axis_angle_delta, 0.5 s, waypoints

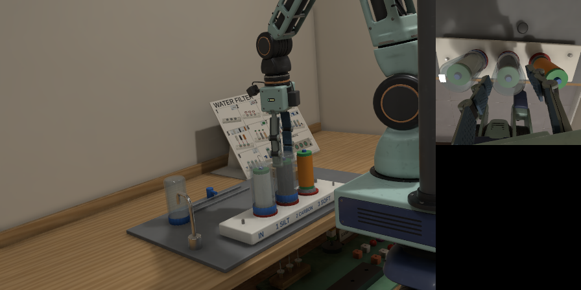R 376 -31 1034, 1 -1 -100, 31 -95 1, 67. Base. Camera -392 891 1353, 72 -66 -22, -69 -72 -11

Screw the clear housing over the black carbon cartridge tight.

position: -0.1 0.0 0.0; rotation: 0.00 0.01 1.00 63.4
base: 0.0 0.0 0.0
